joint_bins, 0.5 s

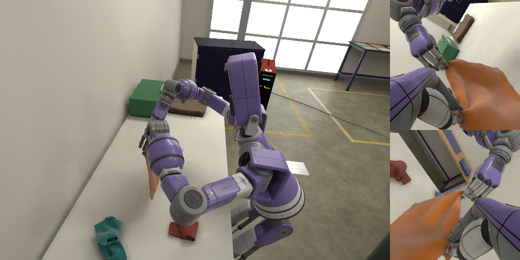R joints 113 56 -61 109 102 -69 -43, 513 -134 328, 43 3 -90, 2 100 5, 0, tips 16 37 125, 20 52 126, 8 51 127, -12 47 122. L joints 122 43 -73 108 96 -63 -29, 513 36 328, 42 -4 -91, -2 100 -5, 0, tips 15 -41 124, 21 -54 127, 5 -42 123, -13 -47 122. Torso joints 419. Base. Camera 318 872 991, -1 -84 -54, -99 -5 9

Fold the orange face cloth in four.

128 128 128 128 128 128 128 0 128 128 128 128 128 128 128 128 128 128 128 128 128 128 128 128 128 128 128 1 128 128 128 128 128 128 128 128 128 128 128 128 128 128 128 128
